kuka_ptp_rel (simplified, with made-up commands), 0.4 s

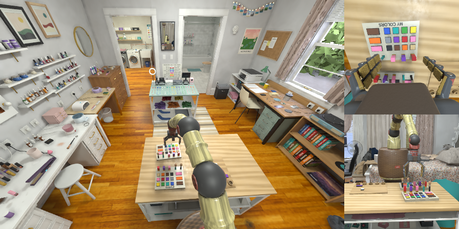R joints 1 49 21 64 0 46 6, 755 -16 160, -1 -1 -100, -12 -99 1, 125. Torso joints 387. Base. Camera 66 170 1092, 76 -20 -62, -25 -97 0

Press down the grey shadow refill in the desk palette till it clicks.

END
